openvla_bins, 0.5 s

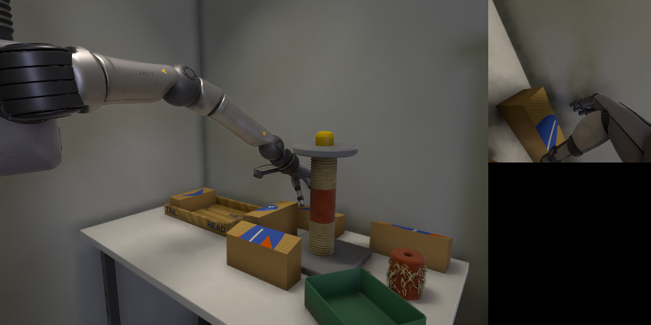R 194 105 885, 38 92 -6, 64 -21 74, 81, tips 12 -10 103, 18 88 105, 3 89 105, -11 90 102. Base. Camera 1090, -1 -98 -17

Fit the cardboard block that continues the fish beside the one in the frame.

128 159 133 128 128 128 173 128 143 129 128 117 129 128 114 128 128 115 128 128 128 128
